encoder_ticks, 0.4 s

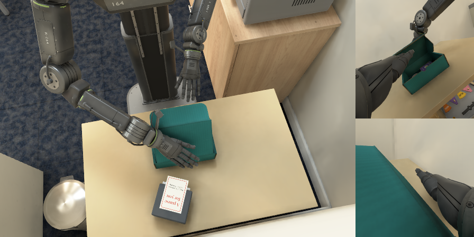R joints 30 19 -61 79 57 -36 13, 456 55 110, -25 43 -87, 83 56 3, 25, tips 47 87 63, 22 120 81, 3 129 86, -15 122 82, -33 102 73. L joints -51 19 -21 123 -50 -13 62, 239 102 127, 35 -25 -90, -91 13 -39, 25, tips 47 -87 62, 22 -121 81, 3 -128 85, -14 -122 82, -34 -103 72. Torso joints 879. Base. Camera 753 21 1051, -39 4 -92, 17 98 -3
2385,2267,1350,2947,2693,1643,2198,25,47,87,63,22,120,81,3,129,86,-15,122,82,-33,102,73,1473,2267,1814,3448,1481,1898,2752,25,47,-87,62,22,-121,81,3,-128,85,-14,-122,82,-34,-103,72,879,0,0,2048

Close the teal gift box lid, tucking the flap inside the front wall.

2342,2253,1327,2890,2716,1706,2147,25,47,87,63,22,120,81,3,129,86,-15,122,82,-34,104,70,1507,2258,1734,3457,1449,1803,2671,25,47,-87,62,22,-121,81,4,-128,86,-15,-122,82,-34,-103,72,880,0,0,2048
